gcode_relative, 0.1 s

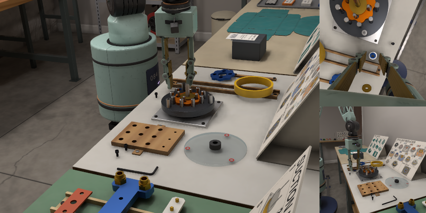R 415 -375 859, 0 0 -100, -99 -17 0, 49. Base. Camera 934 -1604 1413, -39 81 -43, 91 41 -6

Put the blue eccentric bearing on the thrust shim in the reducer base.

G91 G1 X-0.3 Y0.0 Z-3.6 A0.0 B0.0 C-0.2 S48.9
